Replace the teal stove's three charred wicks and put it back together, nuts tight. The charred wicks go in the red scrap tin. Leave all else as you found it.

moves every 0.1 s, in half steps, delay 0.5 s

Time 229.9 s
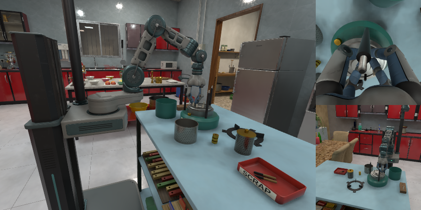C517 R554556475500600500586500551014t500483657i517500657m500517657r483500657e491459461

R551430479500508500500
R560428474500508500500
R559436476500508500500
R551450479500506500500
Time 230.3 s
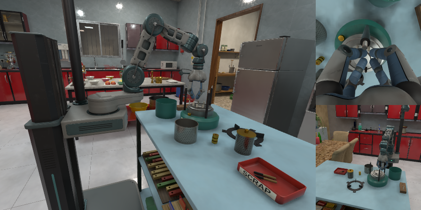C517 R556546474500600500587500550015t500483657i517500657m500518657r483500657e489458459

R537466486500504500500
R524478491500504500500
hold
hold
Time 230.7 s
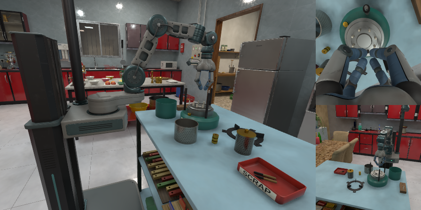C517 R567532470500600500589500545015t500483657i517500657m500518657r483500657e496460457

R500500500
hold
hold
R500510500
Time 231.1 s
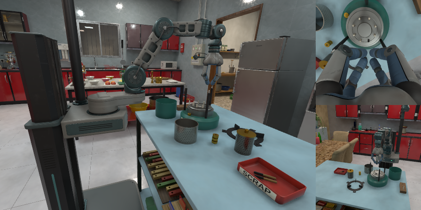C517 R573526468500600500591500542015t500483657i517500657m500518657r483500657e502463455

R500526500
R500550500
R500572500
R500590500e508510512
R500596500
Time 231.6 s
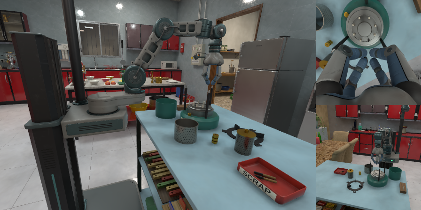C517 R573527468500600500591500542015t500483657i517500657m500518657r483500657e502463456

R499586502
R500566500
R500544500
R500526500
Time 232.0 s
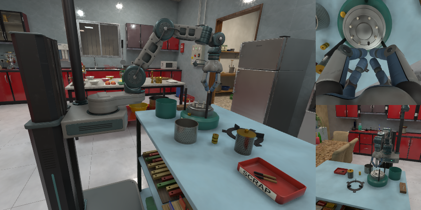C517 R573541468500600500591500542015t500483657i517500657m500518657r483500657e503464457

R500512500
hold
hold
Rt500504500i496500500m500496500r505500500
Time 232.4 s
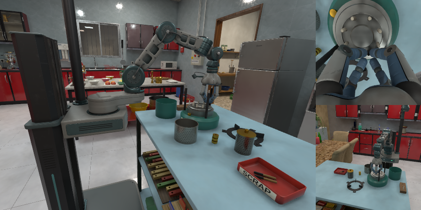C517 R573556468500600500591500543015t500483657i517500657m500518657r483500657e506467458

hold
Rt500504500i495500500m500496500
Rt500504500i495500500m500495500r505500500
Rt500504500i495500500r505500500
Rt500505500i500500499m500495500r500500499
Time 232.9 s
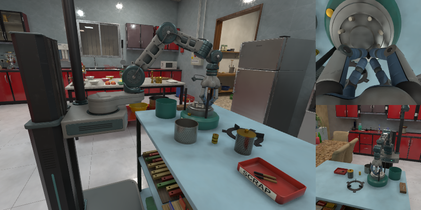C517 R573557468500600500591500542015t500483657i517500657m500518657r483500657e506467458

Rt500503498i494500497m500495497r505500497
Rt500507495i486500492m500487492r514500492
Rt500512492i479500488m500480487r521500488
Rt500513492i479500487m500480487r521500487
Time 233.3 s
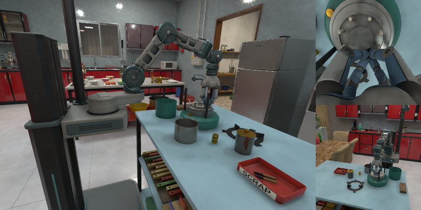C517 R573557468500600500591500542006t500488657i512500658m500513658r488500658e506467458

Rt500512493
hold
Rm500481488
hold
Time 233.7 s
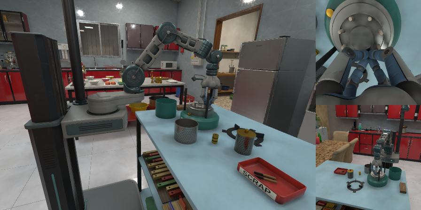C517 R573557468500600500591500542003t500489657i511500657m500511657r489500657e506467458

hold
R500488500
R500476500
R500452500
R500432500
R500416500
R501410498
R503424484498500499500
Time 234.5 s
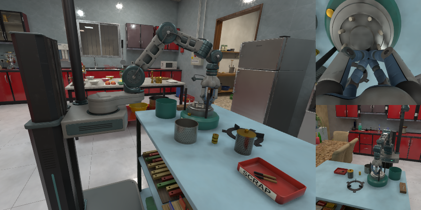C517 R573556468500600500591500542002t500490656i511500657m500511657r490500657e505466458

R502446466497500497500
R505472441497500492500
R507490416494502489500
R509500397492504488500
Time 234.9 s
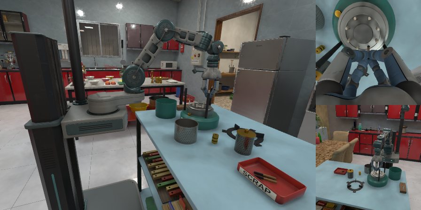C517 R573541468500600500591500543002t500490656i511500657m500511657r490500657e502464457

R509502392491504485500
R508502390492504483500
R507500391492502483500
R508502390491502485500
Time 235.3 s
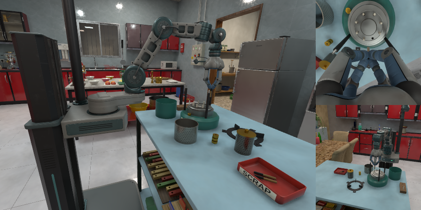C517 R574531459505600498591497542002t500490656i511500657m500511657r490500657e499461453

R508506390491504485500
R507510391492504483500
R507516391492504483500
R508522394492502483500
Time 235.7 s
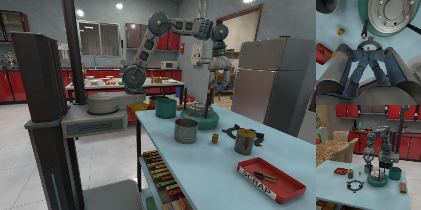C517 R576532436515599493591489540002t500490656i511500657m500511657r490500657e495458445

R506528393492504483500
R505534397492504483500e504504467
R504540399492502483500
R502548402492502483500
